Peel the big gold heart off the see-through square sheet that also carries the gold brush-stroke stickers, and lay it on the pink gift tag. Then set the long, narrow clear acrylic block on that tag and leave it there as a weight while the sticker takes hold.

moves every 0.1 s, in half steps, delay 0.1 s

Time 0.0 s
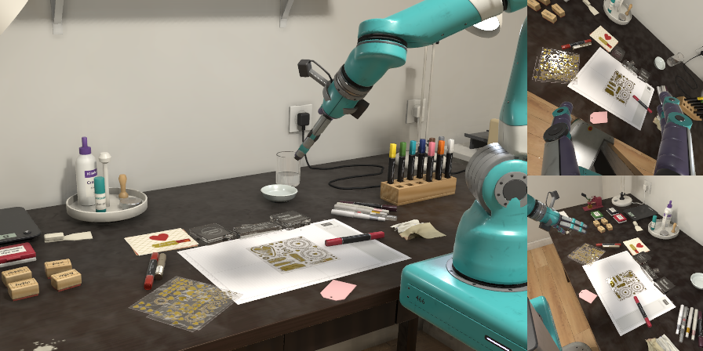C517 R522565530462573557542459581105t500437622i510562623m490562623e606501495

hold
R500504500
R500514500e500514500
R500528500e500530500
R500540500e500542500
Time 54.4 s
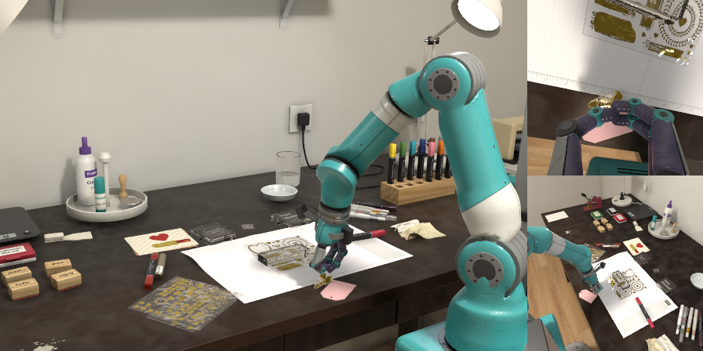C517 R532639546495598519570490571000t500497606i510503608m490502608e575538509

R515504484500536500500t500503498i500496498
R515504484500536500500
R516506485500536500500
R514506486501534497500
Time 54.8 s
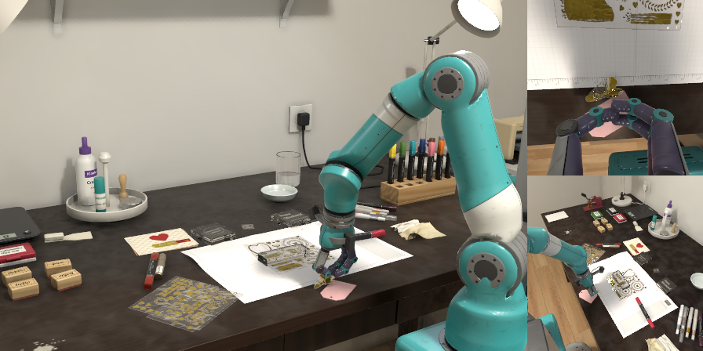C517 R536640543499598520586490550000t500497606i510502608m490501608e575538507

R512504487501528497500t500500501i500499500m500500501
R509502490500522500500
R505502496500512500500
Ri500499500
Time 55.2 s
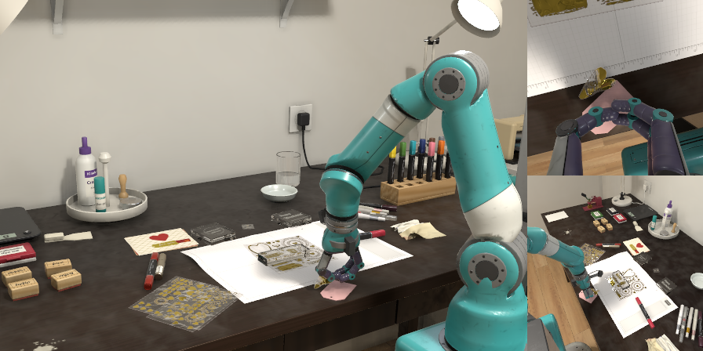C517 R538641541504598520593489535000t500497608i510503609m490502609e575538507

Rt500500499m500500499
hold
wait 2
R495500504500508500500t500501500i500498499
R491500510500516500500t500499500i500500499m500502500
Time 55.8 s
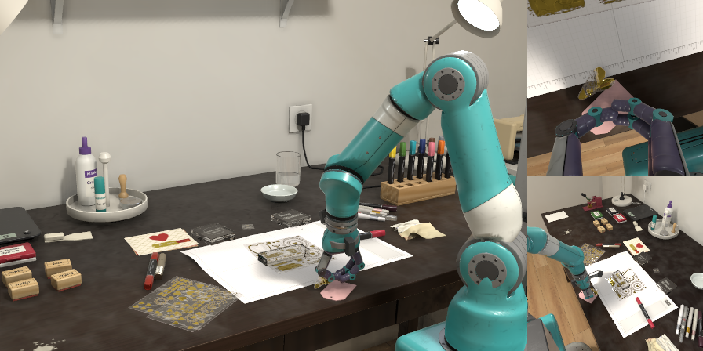C517 R538641541504598520594489533000t500496607i510503609m490502609e575538507

R484502515499524498500t500493501i500506500m500507501
R482502520501530497500t500489501i500511500m500511500
R481502522500536496500t500489501i500511500m500512500
R481502522501536497500i500509500
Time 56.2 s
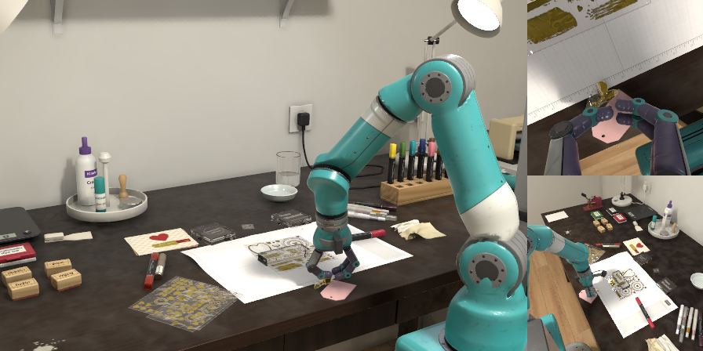C517 R534641545510598519598487513009t500487608i510511609m490511609e569540510

R482502520501532497500
R487504516501526497500
R489508511499518498500
R494514507500510500500
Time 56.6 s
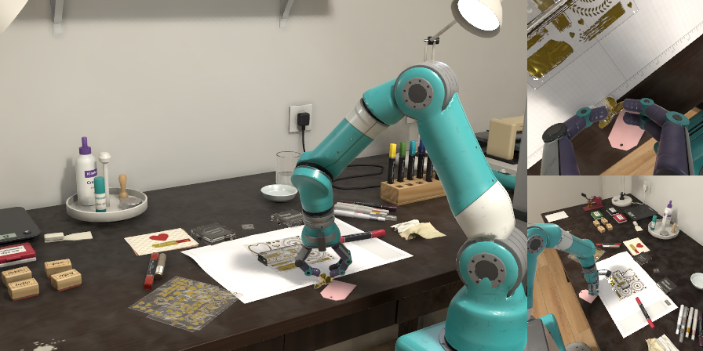C517 R531643548515597516599486493017t500484608i510516609m490516609e564543514

R497518503
R500518500
R500512500
Rt500501500
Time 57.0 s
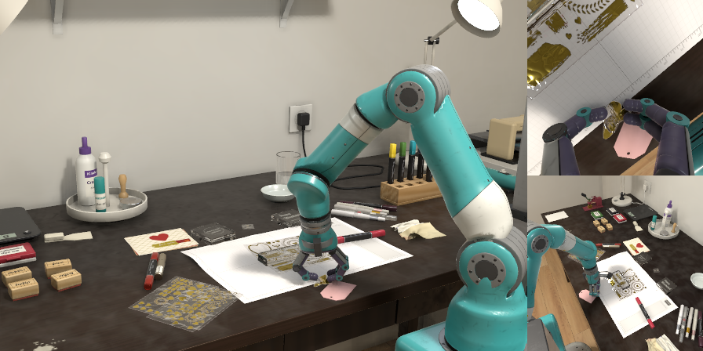C517 R531645549515597516599486492016t500484607i510516609m490516609e563544515

R504504499t500502500i500498500m500499500
R506504498t500505499i500497499m500497499
R506504500t500506498i500495498m500496498
hold
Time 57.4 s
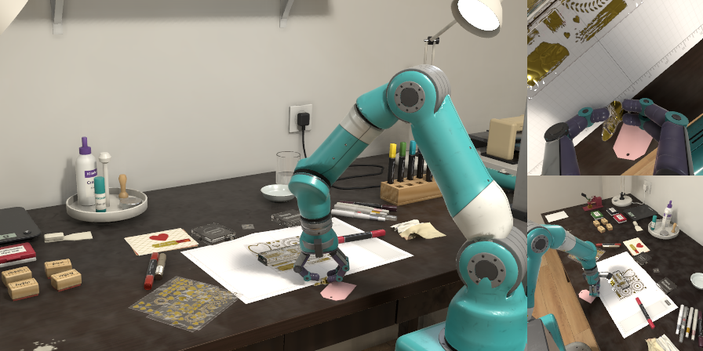C517 R531646549515598516599486492011t500488606i510513608m490513607e563544515

R504502500m500497500
R504502499t500502500
R504500499i500498500m500498501
R504500499t500502500i500498500m500498501
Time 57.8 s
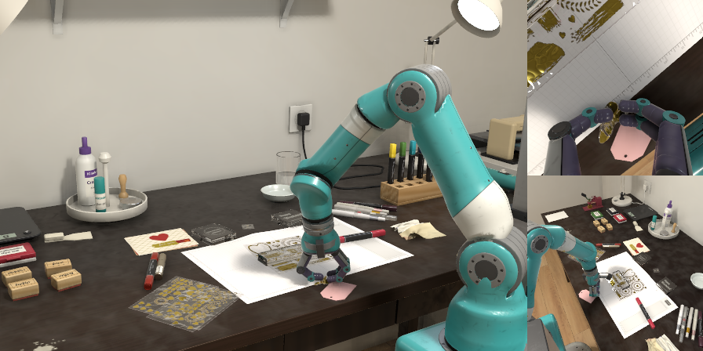C517 R532646548515597516599486492005t500491605i510511607m490510607e563544515

Rt500502500i500498500
Rt500503500i500498500m500498501
Ri500498500
Rt500503500i500497500
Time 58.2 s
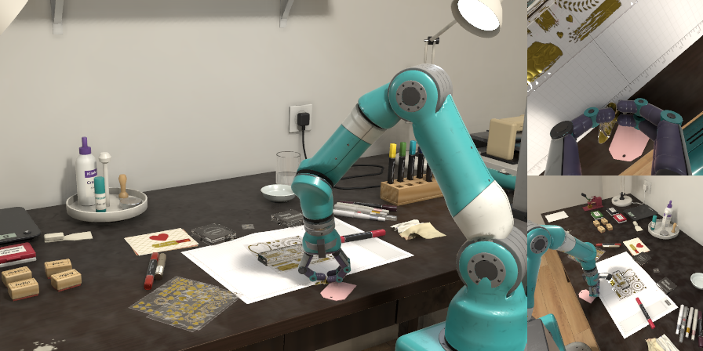C517 R532646548515597516599486492001t500493606i510508607m490508607e563544515

R502502499m500498500
Rt500503499i500497500m500498500
Rm500497500
Ri500497499
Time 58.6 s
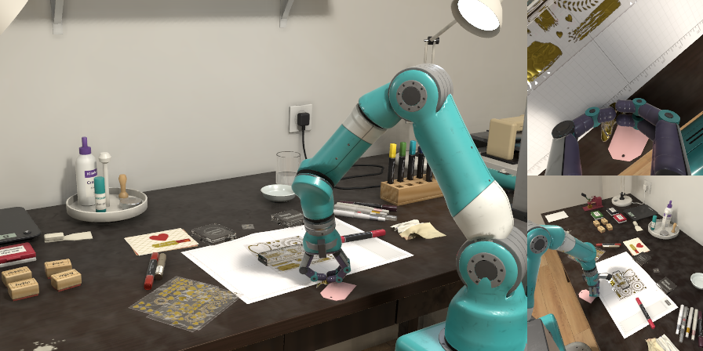C517 R533646548515597516599486492000t500494607i510507608m490507607e564544515

Rt500504498
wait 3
R500496500
R500492500
R502488499500498500500i500496499m500497500
